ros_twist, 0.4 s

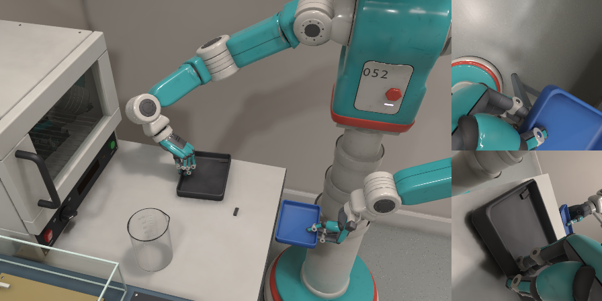R 228 -383 16, 23 2 -97, -10 100 0, 0, tips 10 26 83, 16 36 84, 4 37 83, -7 26 43, -14 25 39. L 303 -91 -15, 1 -94 -34, -13 -34 93, 0, tips 11 -25 81, 14 -34 83, 3 -34 82, -8 -33 80, -18 -33 71. Camera 845 -122 671, -72 -19 -67, -25 97 -1

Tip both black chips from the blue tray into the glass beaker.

right_twist: {linear: {x: 0.015, y: 0.012, z: 0.037}, angular: {x: -0.40, y: -0.03, z: 0.06}}
right_gripper: {position: 0.000}
right_thumb: {thumb_x: 0.010, thumb_y: 0.054, thumb_z: -0.042}
right_index: {index_x: -0.007, index_y: -0.027, index_z: -0.018}
right_middle: {middle_x: -0.002, middle_y: -0.028, middle_z: -0.018}
right_ring: {ring_x: 0.000, ring_y: 0.000, ring_z: -0.005}
right_little: {little_x: 0.001, little_y: 0.000, little_z: -0.007}
left_twist: {linear: {x: 0.000, y: 0.000, z: 0.000}, angular: {x: 0.00, y: 0.00, z: 0.00}}
left_gripper: {position: 0.000}
left_thumb: {thumb_x: 0.000, thumb_y: 0.000, thumb_z: 0.000}
left_index: {index_x: 0.000, index_y: 0.000, index_z: 0.000}
left_middle: {middle_x: 0.000, middle_y: 0.000, middle_z: 0.000}
left_ring: {ring_x: 0.000, ring_y: 0.000, ring_z: 0.000}
left_little: {little_x: 0.000, little_y: 0.000, little_z: 0.000}
